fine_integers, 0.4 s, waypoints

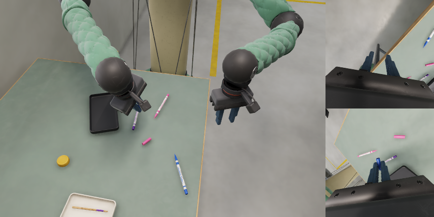R 895 177 110, -41 12 -91, 87 -25 -42, 9. L 850 450 91, 0 0 -100, 49 -87 0, 34. Camera 1424 411 702, -66 -19 -72, -28 96 0
89483,17697,11039,-22124,-16651,3726,861,85045,45018,9054,30390,7931,-66,3391

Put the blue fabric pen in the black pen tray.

91128,9901,12252,-22968,-10658,3693,0,93456,39820,8364,30434,7803,-46,3391
